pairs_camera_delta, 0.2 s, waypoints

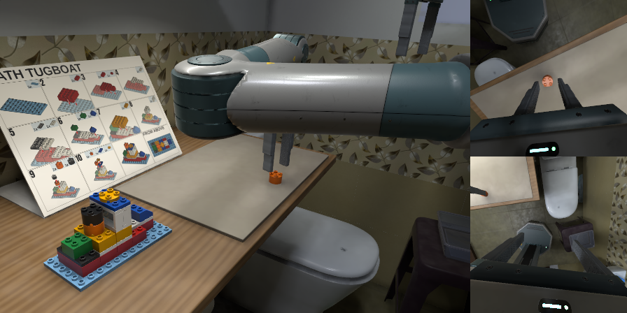R 467 -280 918, -5 93 38, 73 -22 65, 128. L 100 16 841, -5 93 37, -73 22 -64, 49. Camera 385, 5 -93 -38

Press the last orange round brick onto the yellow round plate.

R: position x=+0 y=+0 z=+0 rotation rx=+0.0 ry=+0.1 rz=-0.1 | L: position x=+2 y=+0 z=+3
